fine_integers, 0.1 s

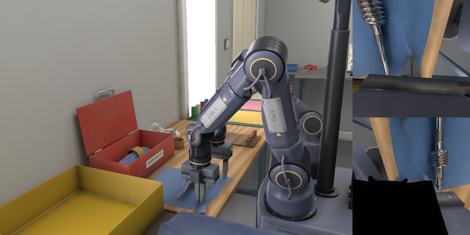R 324 108 30, 0 0 -100, 100 0 0, 60. L 318 256 13, 1 0 -100, -100 0 -1, 2. Camera -61 1112 560, 45 -85 -28, -89 -46 -4
32416,10832,3024,-22206,-22169,-36,5952,31822,25555,1336,-22206,22205,-91,192

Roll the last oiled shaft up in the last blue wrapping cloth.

32501,10889,2864,-22207,-22169,-38,6452,31701,25607,1162,-22228,22213,-26,3
